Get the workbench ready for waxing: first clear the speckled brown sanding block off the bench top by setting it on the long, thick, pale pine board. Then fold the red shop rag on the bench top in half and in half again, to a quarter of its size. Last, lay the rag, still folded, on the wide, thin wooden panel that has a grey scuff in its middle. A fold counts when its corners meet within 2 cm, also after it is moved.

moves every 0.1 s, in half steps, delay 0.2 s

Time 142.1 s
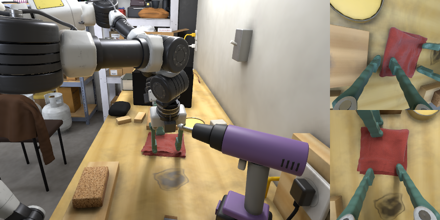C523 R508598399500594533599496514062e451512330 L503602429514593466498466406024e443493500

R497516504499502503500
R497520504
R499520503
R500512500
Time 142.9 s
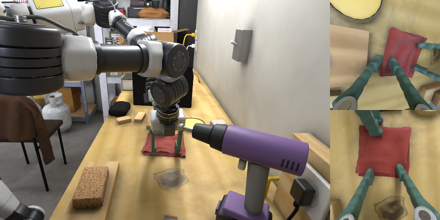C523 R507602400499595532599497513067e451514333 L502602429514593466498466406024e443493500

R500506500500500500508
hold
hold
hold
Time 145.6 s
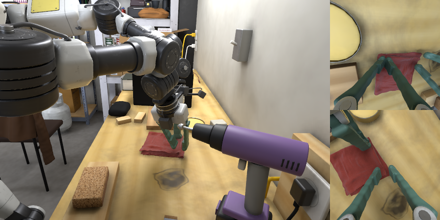C523 R519596399526593527588488455022e452517324 L518603423502596472483473405000e452498472

R497506499496490497500
R495508498495488498500
R496510500496490500500
R497514499497492499500
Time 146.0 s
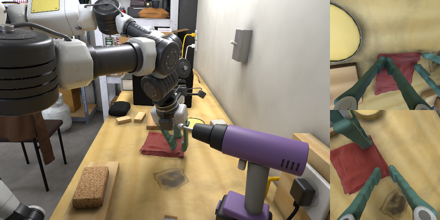C523 R518598399526593526591486461022e452517324 L518603423502596472483473405000e452498472

R497518499497494499500
R500518500
hold
hold
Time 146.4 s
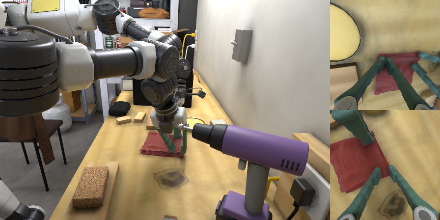C523 R518601399525594525593485465022e452518325 L518603423502596472483473405000e452498472

R500500500500500500490
R500502500500500500491
hold
hold
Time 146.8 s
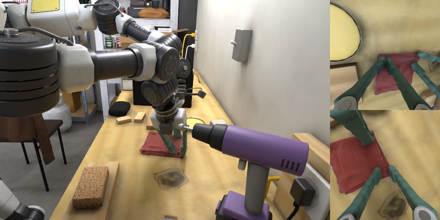C523 R518601399525594525593485465013e452518325 L518603423502596472483473405000e452498472

R500500500500500500487
hold
R500502500
hold
hold
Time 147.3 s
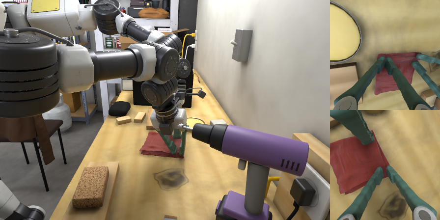C523 R518601399525594525593485465002e452518325 L518603423502596472483473405000e452498472

hold
hold
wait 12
R503492501
R504486500
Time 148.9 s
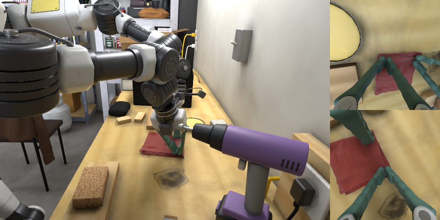C523 R518602399525594525593485465001e452518325 L518603423502596472483473405000e452498472

R507484501
R512488501
R514492502
R512496501
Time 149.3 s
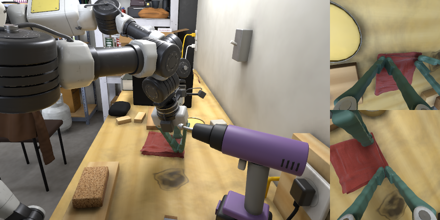C523 R519599399525594525593485465001e452516327 L518603423502596472483473405000e452498472

hold
R502500499
R502502499
hold
hold
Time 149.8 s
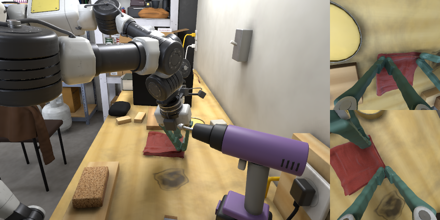C523 R521598399525594525593485465001e451516328 L518603423502596472483473405000e452498472

hold
R500500500
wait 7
R500508500
R502518499
R503522501
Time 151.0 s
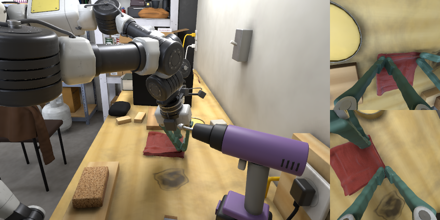C523 R521599399525594525593485465001e451516329 L518603423502596472483473405000e452498472

R503518501
R502510499
L500500500
L500490500
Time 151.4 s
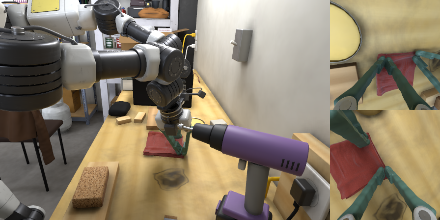C523 R521602399525594525593485466001e451518329 L518603423502596472483473405000e452498472

L498478501
L485468505501498497500
L468466511500494496526
L449476518498492492500e472482594
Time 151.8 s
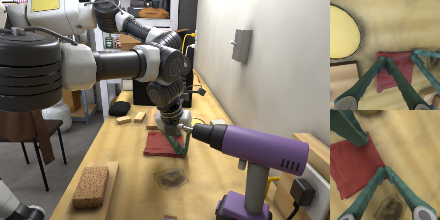C523 R522602399525594525593485466001e451518329 L517599424503596472483473405000e451494476

L440492523498490492500e469502600
L457510517497492495500
L479524503
L492530497500500500500
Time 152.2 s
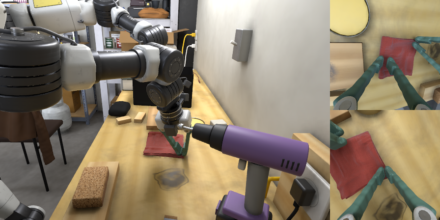C523 R521602399525594525593484465001e451518329 L506597428511595472488473404022e445493494

L498524496
L500514500
hold
hold
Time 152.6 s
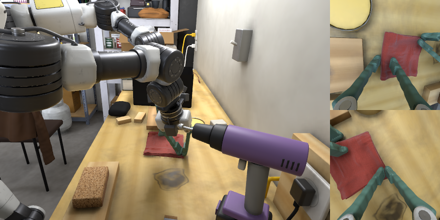C523 R521602399525594525593485465001e451518329 L505602428511595472488473404026e446496494

hold
hold
hold
hold
hold
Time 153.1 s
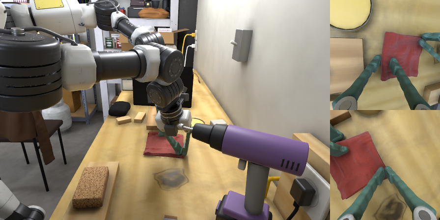C523 R521602399525594525593485465001e451518329 L505602428511595472488473404026e446496494

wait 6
L499502498500500500493
L500502496500500500487
L500502496
L500504496500500500480
L501506497
L501506497
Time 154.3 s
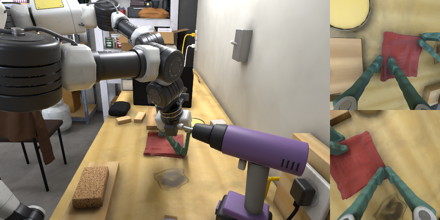C523 R521602399525594525593485465001e451518329 L505602427511595472488473404010e446496494

hold
hold
R500496500
R500492500500500500523
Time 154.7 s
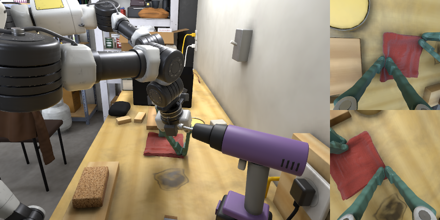C523 R521602399525594525593485465001e451518329 L505603426511595472488473404001e446497493

hold
hold
hold
hold
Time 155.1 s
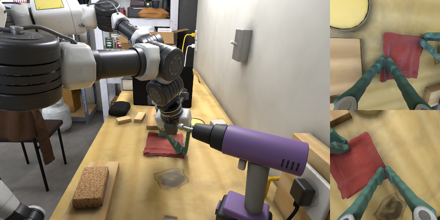C523 R521601399525594525593485465010e451518329 L505603426511595472488473404001e446497493

hold
R500498500
R500494500
R500488500
R500484500
